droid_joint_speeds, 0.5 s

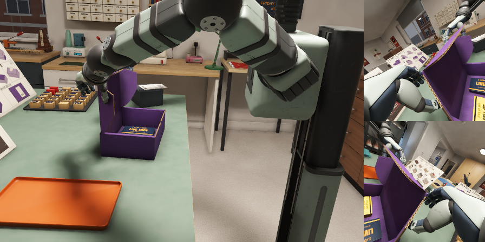R joints 136 35 19 99 -18 -19 -40, 561 -124 194, -1 47 -89, 77 57 29, 52, tips 13 7 105, 17 71 105, 3 71 105, -11 72 103. L joints 134 42 30 103 -4 -17 -44, 554 123 193, 0 -47 -88, -80 53 -28, 52, tips 12 -7 104, 18 -71 105, 3 -71 105, -11 -73 103. Torso joints 712. Base. Camera 251 923 442, 8 -93 -36, -99 -10 5

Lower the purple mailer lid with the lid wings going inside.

[0.04, -0.05, 0.02, 0.18, 0.01, 0.22, -0.03, 0.36, 0.000, 0.000, 0.000, 0.000, 0.000, 0.000, 0.000, 0.000, 0.000, 0.000, 0.000, 0.000, 0.01, -0.05, 0.03, 0.16, -0.01, 0.22, 0.01, 0.36, 0.000, 0.000, 0.000, 0.000, 0.000, 0.000, 0.000, 0.000, 0.000, 0.000, 0.000, 0.000, 0.000, 0.000, 0.000, 0.000]
